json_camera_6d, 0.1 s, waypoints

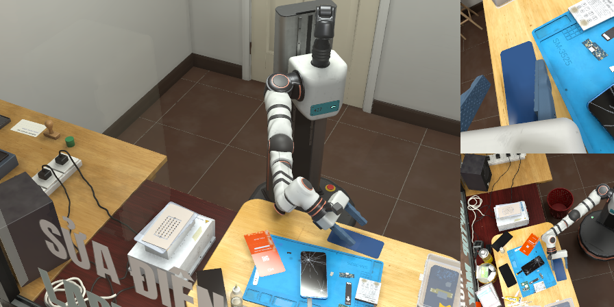R 351 253 1641, 72 69 2, -52 56 -65, 82. Camera 2098, -2 -77 -64
{"arm": {"position": [0.351, 0.253, 1.641], "rotation": [0.461, -0.455, -0.762, -0.520, 0.558, -0.647], "gripper": 0.082}}

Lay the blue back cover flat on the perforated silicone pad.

{"arm": {"position": [0.349, 0.258, 1.645], "rotation": [0.462, -0.456, -0.761, -0.515, 0.561, -0.648], "gripper": 0.081}}
